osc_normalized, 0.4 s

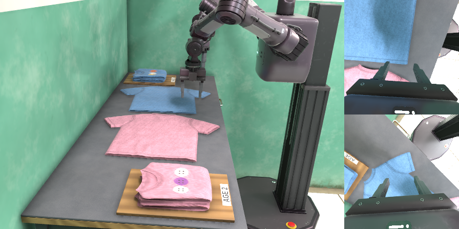R 409 -161 944, 0 0 -100, -72 70 0, 69. L 432 97 859, 0 0 -100, -100 -4 0, 66. Base. Camera 447 1507 1317, 4 -93 -37, -100 -6 3

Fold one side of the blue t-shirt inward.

[-0.119, -0.025, -0.183, 0.001, 0.000, 0.400, -0.03, 0.002, -0.002, -0.071, 0.007, -0.008, 0.000, 0.02, 0.000, 0.000, 0.000]
